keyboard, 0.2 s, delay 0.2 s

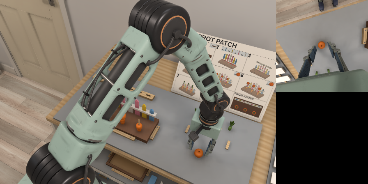R 207 843 489, -1 100 -1, -89 -1 47, 50. Base. Camera 912, -2 73 68, 100 3 0

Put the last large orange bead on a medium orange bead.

> f1
